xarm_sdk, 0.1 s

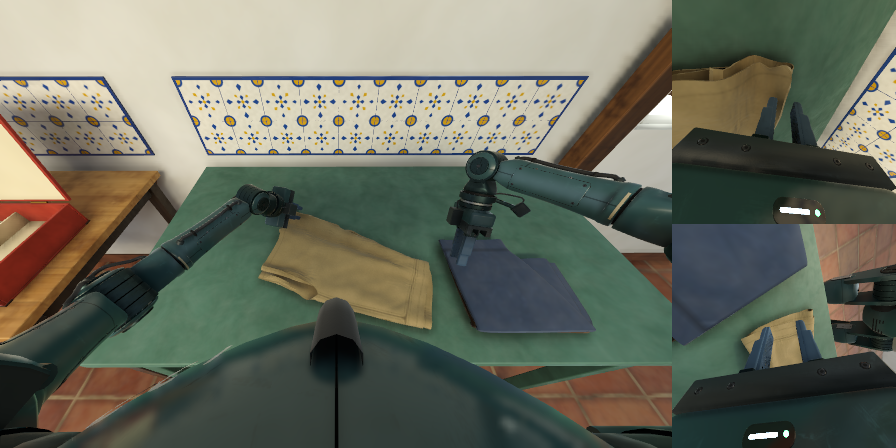R 415 -291 927, -48 10 -87, -86 16 49, 33. L 633 127 854, 55 -35 -76, 75 -21 63, 21. Base. Head 0 48. Camera 108 0 1381, 67 0 -74, 0 -100 0
right.set_servo_cartesian([414.9, -290.8, 926.6, 150.5, 0.6, -101.1])
right.set_gripper_position(254)
left.set_servo_cartesian([633.0, 127.2, 853.5, 140.4, 8.4, 67.4])
left.set_gripper_position(158)
base.move(0.0, 0.0, 0.0)
head.move(0.1, 48.0)

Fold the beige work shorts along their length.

left.set_servo_cartesian([624.3, 133.1, 875.8, 142.4, 8.7, 67.7])
left.set_gripper_position(184)
base.move(0.2, -0.1, 0.0)
